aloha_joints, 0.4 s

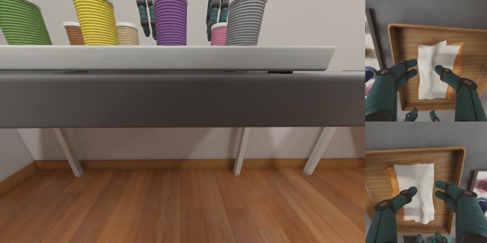R joints 137 51 -70 81 -79 105 61, 578 -82 98, 5 -1 -100, -100 -3 -5, 36, tips 0 -27 145, 12 26 146, -12 26 146. L joints 138 52 -71 82 -78 104 64, 575 80 100, 5 0 -100, 100 2 5, 35, tips 0 26 145, 12 -26 147, -12 -26 147. Torso joints 242. Base. Head 0 23. Camera 176 0 3, 92 0 -39, 0 -100 0
[2.407, 0.906, -1.241, 1.426, -1.357, 1.807, 1.109, 0.28, 0.000, 0.026, 0.145, 0.012, -0.026, 0.147, -0.012, -0.026, 0.147, 2.393, 0.896, -1.224, 1.409, -1.379, 1.824, 1.057, 0.28, 0.000, -0.027, 0.145, 0.012, 0.026, 0.146, -0.012, 0.026, 0.146, 0.242, 0.000, 0.000, 0.000, 0.002, 0.400]

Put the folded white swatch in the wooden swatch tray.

[2.392, 0.878, -1.255, 1.334, -1.374, 1.805, 1.063, 0.14, 0.000, 0.015, 0.142, 0.012, -0.017, 0.145, -0.012, -0.016, 0.145, 2.392, 0.897, -1.224, 1.410, -1.379, 1.823, 1.057, 0.29, 0.000, -0.028, 0.145, 0.012, 0.027, 0.146, -0.012, 0.026, 0.146, 0.242, 0.000, 0.000, 0.000, 0.001, 0.400]
